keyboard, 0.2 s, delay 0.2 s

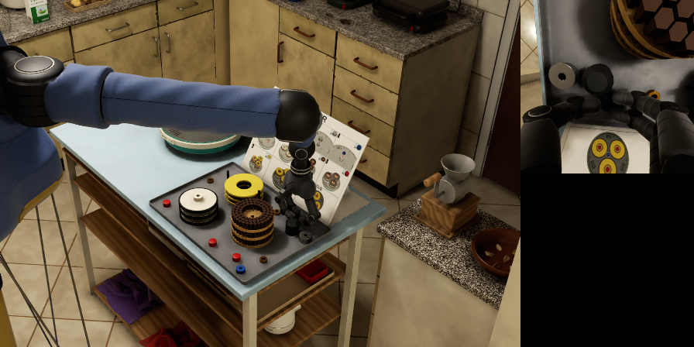R 127 1370 1680, 0 100 0, -70 -1 71, 15, tips 0 -21 159, 15 17 160, -15 17 161. Base. Camera 1393, 0 58 81, 100 -1 0

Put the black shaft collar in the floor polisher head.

> a19 r22 w29 q4 x15 thumb 0 1 0
